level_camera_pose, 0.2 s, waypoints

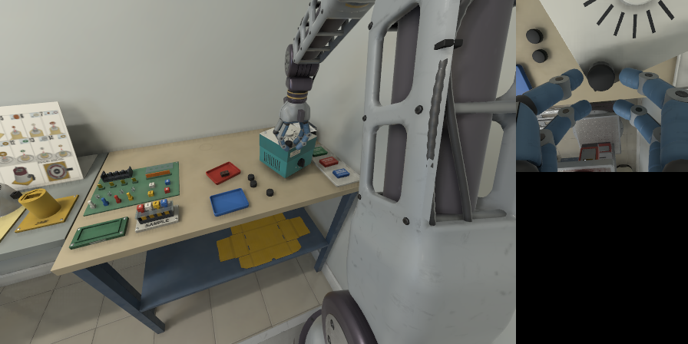R 114 334 569, 0 100 0, 97 0 24, 35, tips 19 -26 147, 18 25 146, -18 20 146, -18 -20 146. Base. Head -19 39. Camera 502, 0 63 78, 100 0 0
R528583392500600500597500524035t500500500i500500500m500500500r500500500 B500500500 E500500

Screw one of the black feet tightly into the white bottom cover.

R530583393500600500572500569033t500501501i500499500m500504501r500496501
